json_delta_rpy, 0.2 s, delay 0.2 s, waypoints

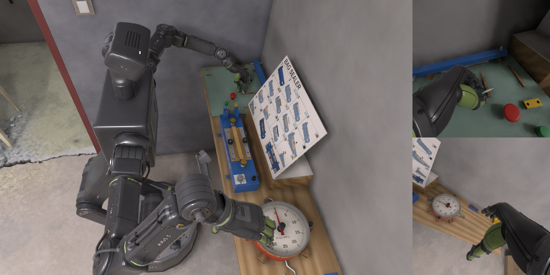R 343 -477 429, 0 0 -100, 100 0 0, 96, tips 15 -12 123, 21 106 124, 4 106 125, -13 107 122, -28 104 102. L 512 432 18, 7 -49 -87, -99 -14 0, 7, tips 15 -31 125, 16 -62 125, 7 -43 74, -10 -40 66, -21 -39 60. Base. Camera 233 -730 1095, 5 62 -79, 100 -5 3

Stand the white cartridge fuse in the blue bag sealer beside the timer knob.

{"right": {"position": {"x": 0.1, "y": -0.5, "z": -0.5}, "rotation": {"roll": 0.2, "pitch": 0.0, "yaw": -0.1}}, "left": {"position": {"x": 0.0, "y": 0.2, "z": -0.6}, "grip": 0.00, "thumb": {"thumb_x": 0.0, "thumb_y": -7.0, "thumb_z": 0.0}, "index": {"index_x": 0.0, "index_y": 3.0, "index_z": 1.0}, "middle": {"middle_x": 0.0, "middle_y": -0.2, "middle_z": -0.3}, "ring": {"ring_x": 0.0, "ring_y": 0.0, "ring_z": 0.2}, "little": {"little_x": -0.3, "little_y": -0.2, "little_z": -0.1}}, "base": {"forward": 0.0, "left": -0.1, "turn_left": 0.0}}
